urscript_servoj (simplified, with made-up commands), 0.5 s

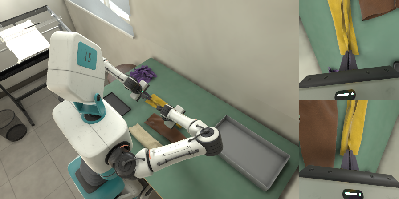R joints 106 34 -121 120 -121 64 6, 492 -131 28, 48 1 -88, 88 1 48, 3. L joints 98 43 -111 122 56 -71 -1, 487 161 29, 48 1 -88, -88 0 -48, 3. Torso joints 274. Base. Camera -42 -532 1025, 40 52 -76, 74 -67 -7
right: servoj([1.8533, 0.5867, -2.1108, 2.0894, -2.1071, 1.1149, 0.1036])
right: rq_move(250)
left: servoj([1.7027, 0.7472, -1.9433, 2.1353, 0.9763, -1.2315, -0.0207])
left: rq_move(250)
set_torso([0.274])
set_base([0.000, 0.000, 0.0000])

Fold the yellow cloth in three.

right: servoj([1.8520, 0.5817, -2.0987, 2.0326, -2.0013, 1.0921, 0.0158])
right: rq_move(247)
left: servoj([1.7056, 0.7364, -1.9308, 2.0827, 1.0709, -1.2197, -0.0873])
left: rq_move(247)
